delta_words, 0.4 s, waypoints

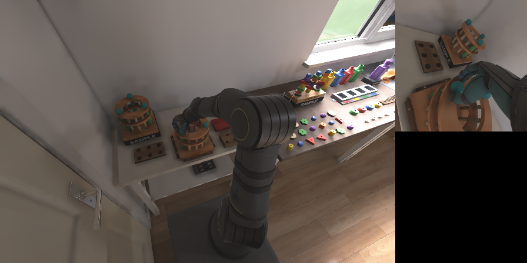R -77 574 491, 1 100 -1, -76 1 64, 39, tips 13 14 104, 20 65 105, 6 65 105. Base. Camera 742, 0 76 64, 100 0 0

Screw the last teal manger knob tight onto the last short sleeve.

R up 1 away 1 ccw 58 tipleft 1 open 1t500500500i500502500m500500500 B500500500
